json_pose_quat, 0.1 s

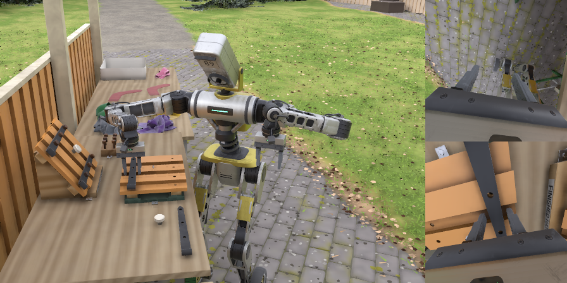R 424 -265 76, 0 0 -100, 48 -88 -1, 45. L 300 270 147, 0 0 -100, 2 -100 0, 72. Base. Camera 1737 577 818, -87 -33 -37, -35 94 1
{"right": {"position": [0.424, -0.265, 0.076], "rotation": [0.003, -0.968, -0.249, 0.000], "gripper": 0.045}, "left": {"position": [0.300, 0.270, 0.147], "rotation": [0.001, 1.000, 0.010, 0.001], "gripper": 0.072}, "base": [0.000, 0.000, 0.000]}

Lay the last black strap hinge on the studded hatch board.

{"right": {"position": [0.421, -0.266, 0.090], "rotation": [0.003, -0.969, -0.249, -0.001]}, "left": {"rotation": [0.001, 1.000, 0.010, 0.002]}}
